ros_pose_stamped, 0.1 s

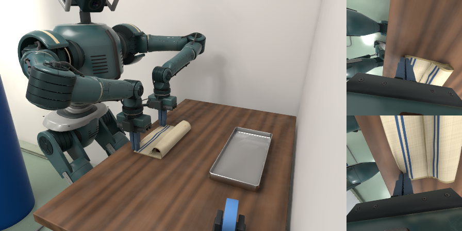R 300 -116 13, 1 0 -100, 100 1 1, 2. L 294 96 13, 1 0 -100, 100 2 1, 2. Base. Camera 757 -745 460, -41 82 -39, 90 44 0
right_pose: {position: {x: 0.3001, y: -0.1155, z: 0.0130}, orientation: {x: 0.705, y: 0.709, z: 0.004, w: 0.001}}
right_gripper: {position: 0.0016}
left_pose: {position: {x: 0.2937, y: 0.0964, z: 0.0129}, orientation: {x: 0.701, y: 0.713, z: 0.002, w: 0.002}}
left_gripper: {position: 0.0016}
base: {forward: 0.0000, left: 0.0000, turn_left: 0.000}

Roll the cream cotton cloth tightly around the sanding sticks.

right_pose: {position: {x: 0.3010, y: -0.1158, z: 0.0099}, orientation: {x: 0.705, y: 0.710, z: 0.002, w: 0.003}}
right_gripper: {position: 0.0000}
left_pose: {position: {x: 0.2938, y: 0.0970, z: 0.0099}, orientation: {x: 0.701, y: 0.713, z: 0.001, w: 0.001}}
left_gripper: {position: 0.0000}
base: {forward: -0.0001, left: 0.0000, turn_left: 0.000}
